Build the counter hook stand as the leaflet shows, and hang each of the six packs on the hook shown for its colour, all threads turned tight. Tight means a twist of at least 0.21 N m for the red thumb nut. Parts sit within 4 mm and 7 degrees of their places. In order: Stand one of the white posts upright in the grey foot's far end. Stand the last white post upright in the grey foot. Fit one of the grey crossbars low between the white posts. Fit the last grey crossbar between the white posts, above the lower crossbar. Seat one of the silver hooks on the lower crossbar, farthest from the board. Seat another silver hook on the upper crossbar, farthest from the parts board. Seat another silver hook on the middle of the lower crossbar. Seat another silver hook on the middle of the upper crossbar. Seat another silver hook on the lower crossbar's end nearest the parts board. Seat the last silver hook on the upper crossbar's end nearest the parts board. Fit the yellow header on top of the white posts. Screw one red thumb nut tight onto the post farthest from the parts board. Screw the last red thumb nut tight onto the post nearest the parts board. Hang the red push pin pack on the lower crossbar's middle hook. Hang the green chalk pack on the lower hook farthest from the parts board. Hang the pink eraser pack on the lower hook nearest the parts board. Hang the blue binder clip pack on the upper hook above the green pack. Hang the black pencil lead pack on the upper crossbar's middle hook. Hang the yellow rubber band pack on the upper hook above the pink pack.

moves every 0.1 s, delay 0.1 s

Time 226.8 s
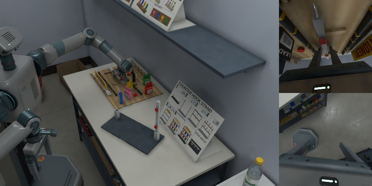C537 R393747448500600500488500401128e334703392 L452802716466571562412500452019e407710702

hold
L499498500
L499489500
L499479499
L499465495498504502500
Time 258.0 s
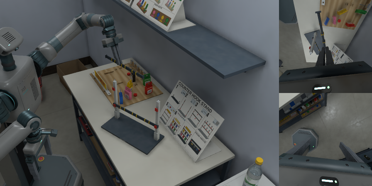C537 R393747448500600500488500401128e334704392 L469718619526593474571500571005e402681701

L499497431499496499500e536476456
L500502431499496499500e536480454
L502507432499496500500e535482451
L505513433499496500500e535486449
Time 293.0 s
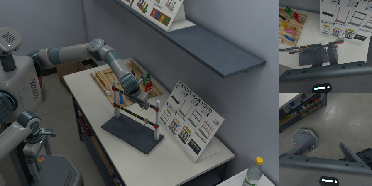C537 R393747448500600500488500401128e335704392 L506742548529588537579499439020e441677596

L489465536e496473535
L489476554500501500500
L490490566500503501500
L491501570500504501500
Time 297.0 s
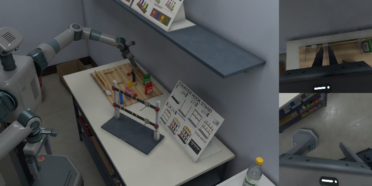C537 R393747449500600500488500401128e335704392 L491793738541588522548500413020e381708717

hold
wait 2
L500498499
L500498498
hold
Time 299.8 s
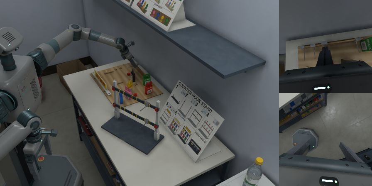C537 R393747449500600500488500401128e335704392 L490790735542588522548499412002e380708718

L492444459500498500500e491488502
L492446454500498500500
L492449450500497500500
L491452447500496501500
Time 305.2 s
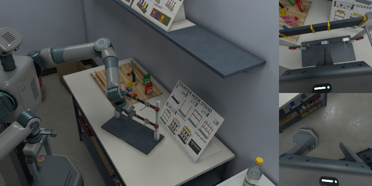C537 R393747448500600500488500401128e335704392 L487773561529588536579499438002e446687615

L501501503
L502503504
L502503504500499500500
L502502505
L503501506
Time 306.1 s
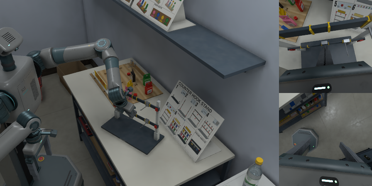C537 R392747448500600500488500401128e334704392 L488775563529589537579500439002e447689616

L499510501
L499510501
L499507501
hold
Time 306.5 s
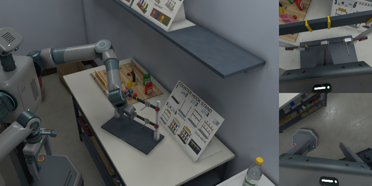C537 R393747448500600500488500401128e335704392 L488778563529588537579500439002e447690616

hold
hold
L499500501500500500518
hold
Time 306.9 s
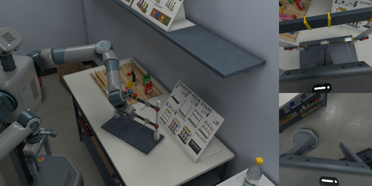C537 R393747448500600500488500401128e335704392 L488779563529588537579500439002e447691616

hold
hold
L498494500
L497485499
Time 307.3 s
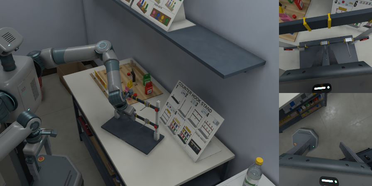C537 R393747448500600500488500401128e335704392 L488779563529588537579500439020e447691615

L495470496
L493455494
L491442493
L490433494
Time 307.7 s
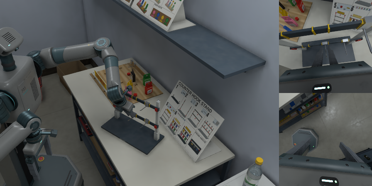C537 R393747448500600500488500401128e335704392 L487769561529588537579499439020e446686615

L489430500500501500500
L489429508500502500500e486458510
L488434521500503500500
L488441535500504501500
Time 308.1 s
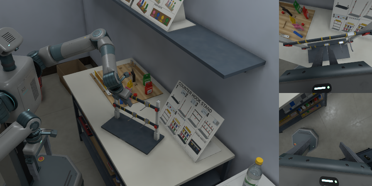C537 R393747448500600500488500401128e335704392 L484746561530588536578499438020e442673617

L487454549500504501500
L488468560500504501500
L488482567500504501500
L489493571500504501500
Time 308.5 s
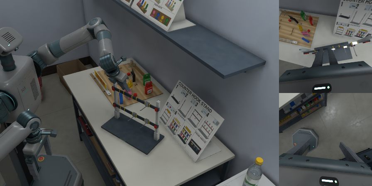C537 R393747448500600500488500401128e335704392 L480732577531589534575499434020e437663633

L490501572500504500500e479504569
L490506572500504500500
L491511571500504501500
L492513571500504501500
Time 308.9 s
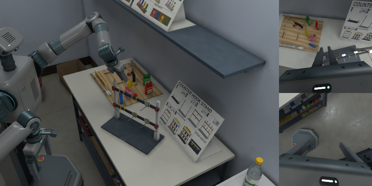C537 R393747448500600500488500401128e334704392 L477732600533589532571499430020e430664657

L493516571500504501500
L494518571500504500500e468523561
L494520571500504500500e464524559
L495521570500505500500
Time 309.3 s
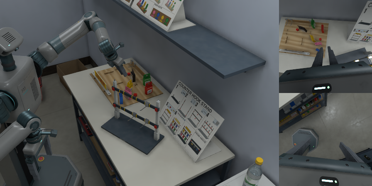C537 R393747448500600500488500401128e334704392 L475737623534589530568499427020e420671679

L495521570500505500500
L497522569501505500500
L497522569501504500500
L498523569501504500500
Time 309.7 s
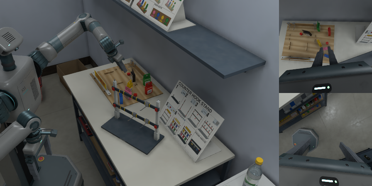C537 R392747448500600500488500401128e334704392 L474745646536589528563499423020e407680698

L499523569500504500500e454530537
L499523569500504499500
L500524568500504499500
L501524567501504499500
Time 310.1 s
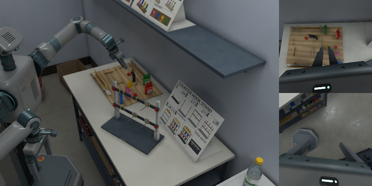C537 R393747448500600500488500401128e334704392 L474754672537589526559499419020e387694713

L502525568501504499500
L503525568501505499500
L503525568501505499500
L504524567501505499500
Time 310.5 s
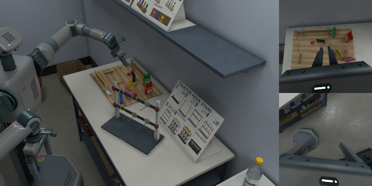C537 R393747448500600500488500401128e335704392 L475761691539589525555499417020e377701718

L505525567501504499500
L507525567501504499500
L508526566501504499500
L509527566
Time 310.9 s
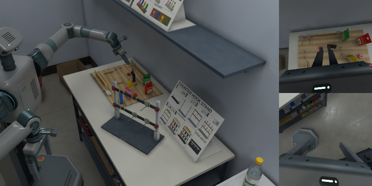C537 R393747448500600500488500401128e335704392 L477771717540589523550499414020e368708722

L510528565501502499500
L511530564e509499497
L511531559e516498495
L511532552e521498493
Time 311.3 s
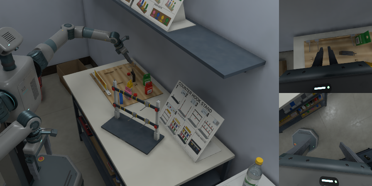C537 R393747449500600500488500401128e335704392 L480780735541589522549499413020e368709722

L510531540
L507527526
L504518513
L501510505
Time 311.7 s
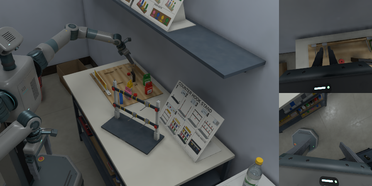C537 R393747449500600500488500401128e334704392 L483792749541588522549500413020e375709720

hold
hold
L500499499
hold
hold
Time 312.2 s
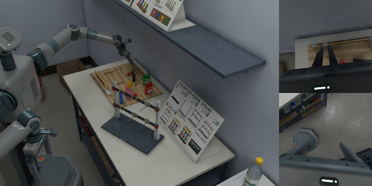C537 R393747449500600500488500401128e334704392 L484793749541588523549500413020e375709719

hold
L499498498
hold
L499498498
hold
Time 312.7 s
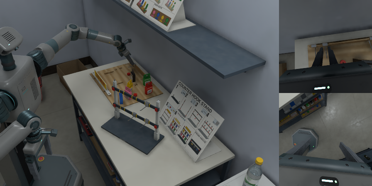C537 R393747449500600500488500401128e334704392 L484793749541588523549500413020e375709719

hold
hold
L499507499
L499515499500501499500
L499522500
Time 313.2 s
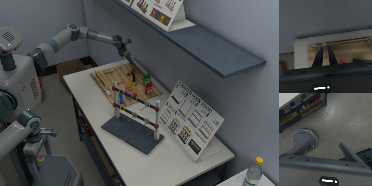C537 R393747448500600500488500401128e334704392 L484795749541588523549500413020e376709719

L499523500
L499516500500500500500
L499508499
hold
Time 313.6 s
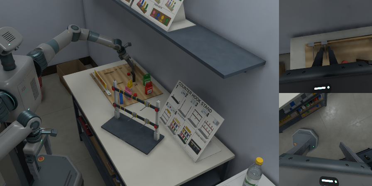C537 R393747449500600500488500401128e334704392 L484801749542588522548499412020e377710719

L499499499500500500480
hold
hold
hold
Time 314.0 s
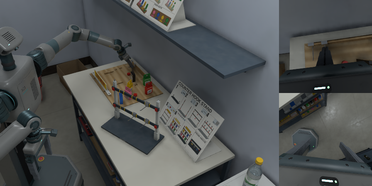C537 R393747449500600500488500401128e334704392 L484801749542588522548499412002e378710719

L499497500
L499489500
L500479499
L500465492
L501454483500499500500
